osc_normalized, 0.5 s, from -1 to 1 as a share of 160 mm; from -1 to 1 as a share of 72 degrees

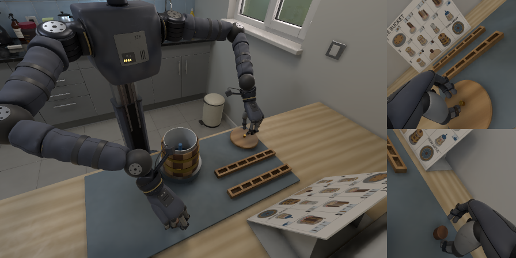R 636 -168 949, 0 0 -100, 97 24 0, 46, tips 16 17 125, 23 77 126, 6 77 126, -10 40 67, -21 39 60. L 522 332 958, 0 0 -100, -96 28 0, 23, tips 15 -28 124, 23 -66 125, 6 -65 125, -10 -40 66, -21 -39 59. Base. Camera 843 -290 1530, -56 49 -67, 63 78 5

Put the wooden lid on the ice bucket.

[0.000, 0.000, 0.000, 0.000, 0.000, 0.000, 0.05, 0.000, 0.000, 0.000, 0.000, 0.000, 0.000, 0.000, 0.000, 0.000, 0.000, 0.000, 0.000, 0.000, 0.000, 0.000, -0.004, -0.004, -0.208, 0.000, 0.000, 0.000, 0.53, 0.000, 0.000, 0.000, 0.000, 0.000, 0.000, 0.000, 0.000, 0.000, 0.000, 0.000, 0.000, 0.000, 0.000, 0.000, 0.000, 0.000, 0.000]
